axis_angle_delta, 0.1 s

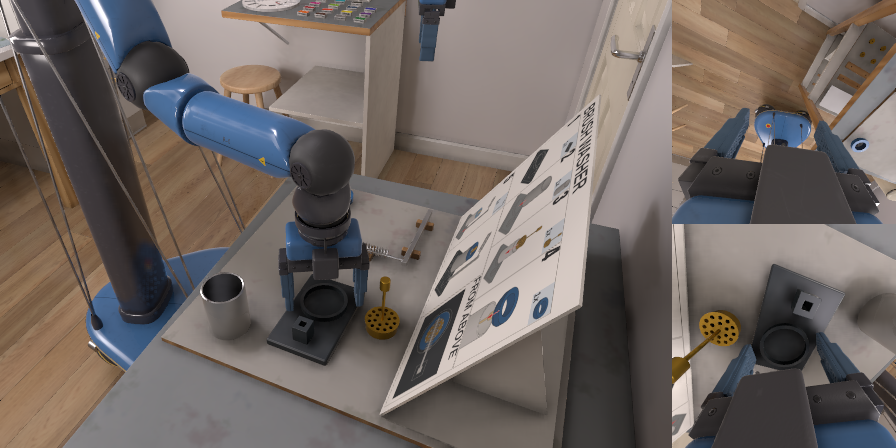R 492 -482 37, -1 1 -100, -98 -21 0, 88. L 632 87 201, 0 0 -100, 0 -100 0, 94. Base. Camera 567 -976 567, -9 78 -62, 99 11 0

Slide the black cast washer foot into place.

right position: 0.0 0.0 -0.1; rotation: -0.52 -0.84 0.12 0.2; gripper: 5.1
left position: 0.0 0.0 0.0
base: 0.0 0.0 0.0
